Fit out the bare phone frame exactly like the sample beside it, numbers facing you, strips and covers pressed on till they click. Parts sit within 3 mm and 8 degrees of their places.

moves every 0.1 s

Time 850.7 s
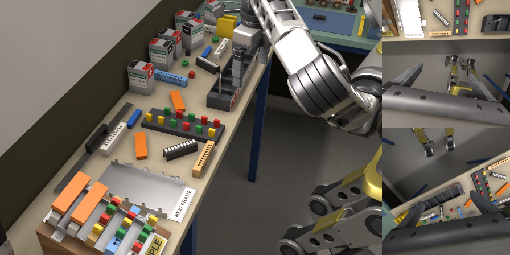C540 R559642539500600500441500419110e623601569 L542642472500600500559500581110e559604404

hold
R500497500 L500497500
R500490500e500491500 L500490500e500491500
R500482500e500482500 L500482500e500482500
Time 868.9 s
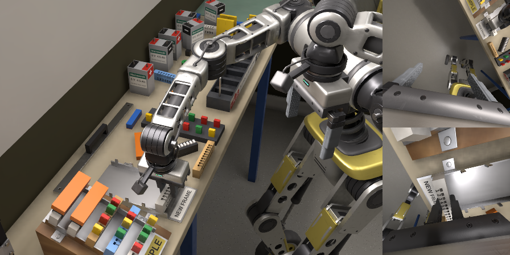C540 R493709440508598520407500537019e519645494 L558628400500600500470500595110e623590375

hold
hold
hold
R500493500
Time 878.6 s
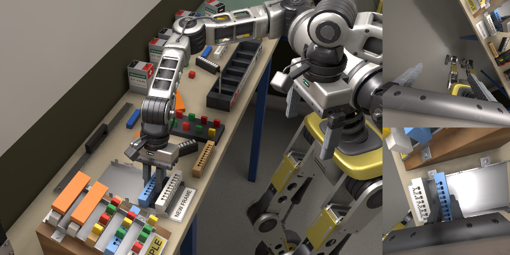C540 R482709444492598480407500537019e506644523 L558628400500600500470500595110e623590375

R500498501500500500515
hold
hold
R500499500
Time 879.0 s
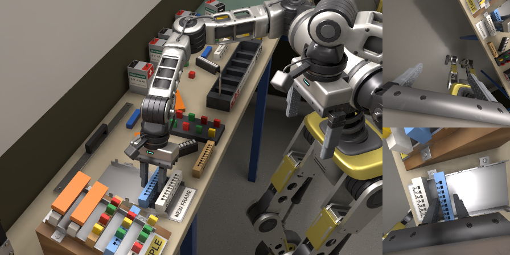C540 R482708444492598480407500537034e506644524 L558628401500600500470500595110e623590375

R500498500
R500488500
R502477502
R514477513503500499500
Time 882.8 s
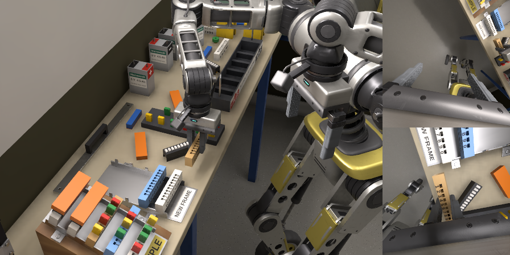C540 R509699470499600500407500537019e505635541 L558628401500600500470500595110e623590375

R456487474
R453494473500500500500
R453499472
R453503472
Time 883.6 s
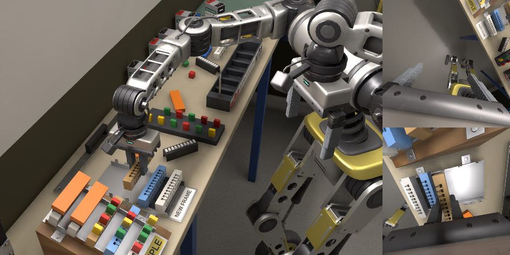C540 R473700449501600500407501537019e510639510 L558628400500600500470500595110e623590375

R496518498
R499509500
hold
hold
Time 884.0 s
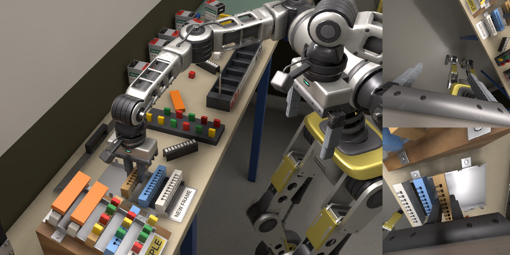C540 R472704448500600500407500537019e510642509 L558628400500600500470500595110e623590375

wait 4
R500502500
R500505500
R501507500
R501509500
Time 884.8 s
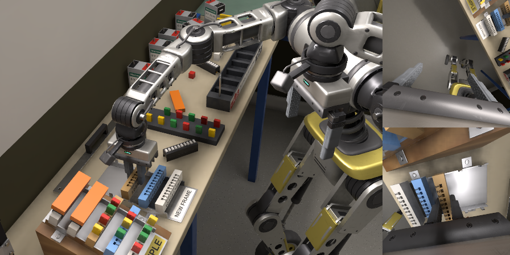C540 R472706448500600500407500537019e511643509 L558628400500600500470500595110e623590375

R500511500
R500513500
R500512500
R500513500
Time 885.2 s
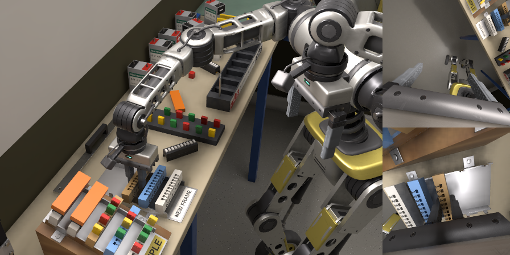C540 R472709449500600500407500537019e511644508 L558628401500600500470500595110e623590375

R500515500
hold
R500510500
R500504500
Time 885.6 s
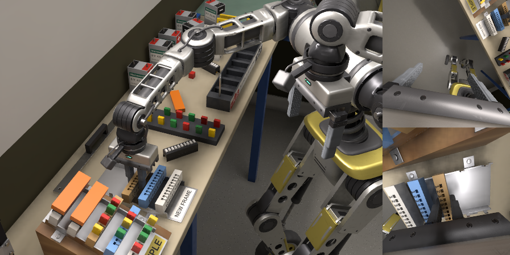C540 R472709449500600500407500537019e511644508 L558628401500600500470500595110e623590375

R500501500
R500498500
hold
hold
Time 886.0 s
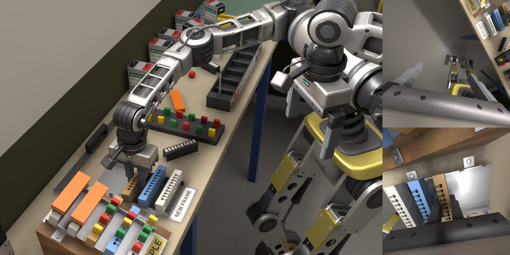C540 R472709449500600500407500537019e511644509 L558628400500600500470500595110e623590375

hold
R500498500500501500515
hold
hold
hold
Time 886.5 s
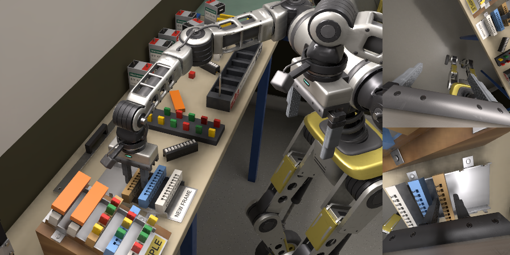C540 R472709448500600500408500538034e511644509 L558628401500600500470500595110e623590375

R500492500
R501477501
R504473510
R509482526499500500500
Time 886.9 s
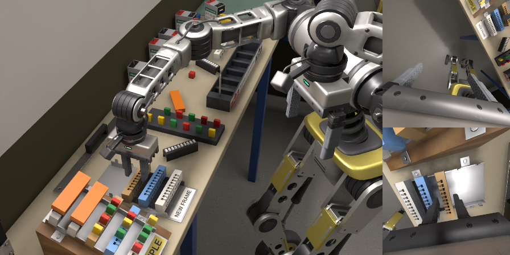C540 R472701450499600500408500538034e509640512 L558628400500600500470500595110e623590375

R513490539
R517493548498500500500
R522496556
R523498562498500500500
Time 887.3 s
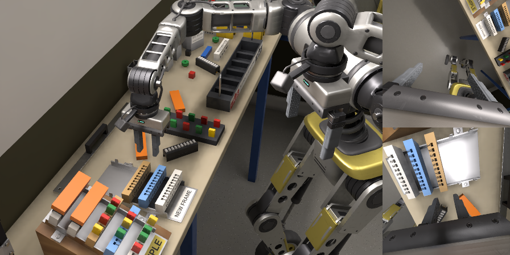C540 R480698470498600497408500538034e505636539 L558628400500600500470500595110e623590375

R523499563498500500500e509495569
R524499563499500500500e516496567
R524499563499500500500e523497565
R523500563498500500500
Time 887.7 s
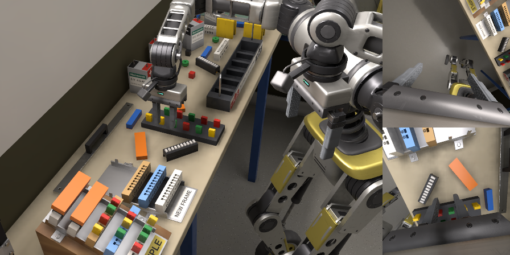C540 R490697496497600494408499538034e512635569 L558628400500600500470500595110e623590375

R523500563498500500500
R523500563
R523500563499500500500
R523500563498500500500
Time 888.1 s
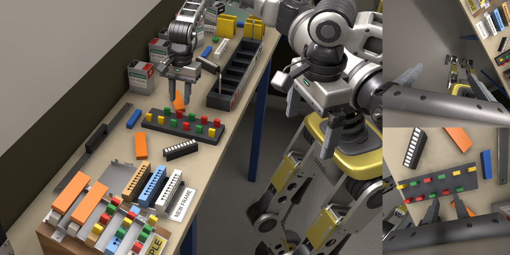C540 R500697523496600491408500538034e531636594 L558628400500600500470500595110e623590375

R523501563498500500500
R523501563499499501500
R523501562499499501500
R523500562499500500500
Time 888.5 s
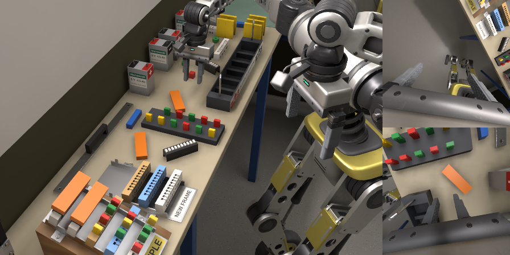C540 R510697550494599488407499538034e562639610 L558628401500600500470500595110e623590375

R523500563498501500500e572505508
R523501563e567508501
R523501562499500501500
R522501562498500501500
